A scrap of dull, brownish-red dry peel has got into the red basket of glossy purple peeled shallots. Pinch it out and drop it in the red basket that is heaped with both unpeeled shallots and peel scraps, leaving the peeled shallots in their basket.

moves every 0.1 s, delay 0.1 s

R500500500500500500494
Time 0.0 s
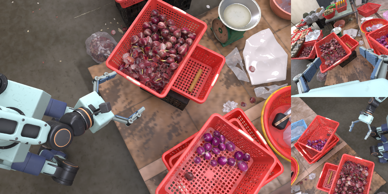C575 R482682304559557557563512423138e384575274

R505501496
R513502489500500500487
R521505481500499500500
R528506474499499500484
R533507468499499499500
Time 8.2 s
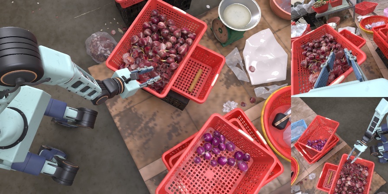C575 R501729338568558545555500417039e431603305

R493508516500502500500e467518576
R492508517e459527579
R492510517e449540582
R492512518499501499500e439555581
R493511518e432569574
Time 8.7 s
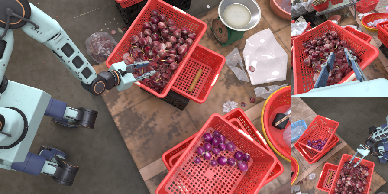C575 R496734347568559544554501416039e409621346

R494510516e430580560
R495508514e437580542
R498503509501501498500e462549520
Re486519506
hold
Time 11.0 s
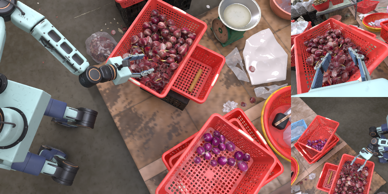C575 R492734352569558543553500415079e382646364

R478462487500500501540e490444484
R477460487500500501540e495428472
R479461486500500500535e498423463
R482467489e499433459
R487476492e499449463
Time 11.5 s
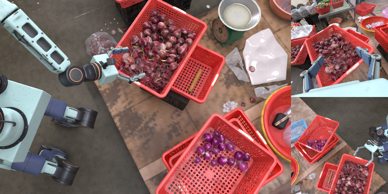C575 R481714345569558543553500415134e378612349

R494489497e500474479
Re501492493
R500500500
hold
R500500500
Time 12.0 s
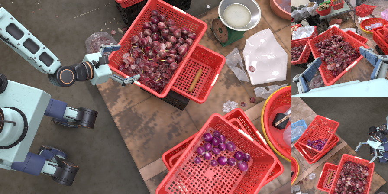C575 R478709343569558543553500415138e378605344

hold
hold
hold
hold
hold
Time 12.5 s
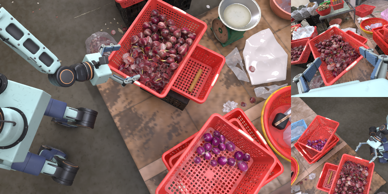C575 R478709343569558543553500415138e378605344

hold
hold
hold
hold
hold
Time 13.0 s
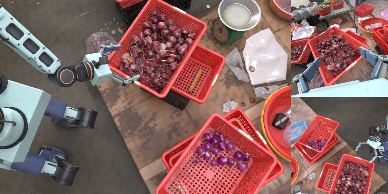C575 R478709343569558543553500415138e378605344

done
